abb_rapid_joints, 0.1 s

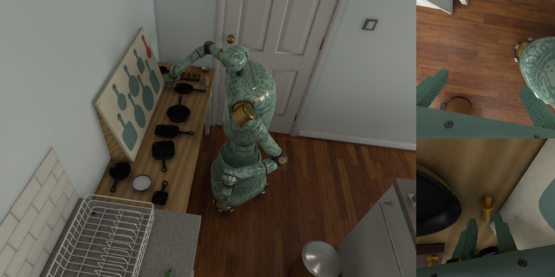R joints 88 65 -100 97 73 -82 138, 542 -466 824, 32 -39 -86, 90 40 15, 26. L joints -42 24 34 124 72 -99 5, 159 457 696, 2 -1 -100, -24 -97 0, 110. Torso joints 271. Base. Camera 364 1389 2218, -6 -68 -73, -100 4 4
T_ROB_R: MoveAbsJ [87.7,65.1,-100.2,97.2,72.8,-82.3,137.7], vmax, fine, tool0;
T_ROB_R: g_MoveTo 26.0;
T_ROB_L: MoveAbsJ [-41.9,24.5,33.6,123.8,71.6,-98.7,5.3], vmax, fine, tool0;
T_ROB_L: g_MoveTo 110.0;
Set_torso [270.9];
Set_base [0.0,0.0,0.0];

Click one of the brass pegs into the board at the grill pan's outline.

T_ROB_R: MoveAbsJ [85.8,63.6,-100.1,93.6,71.0,-78.9,135.9], vmax, fine, tool0;
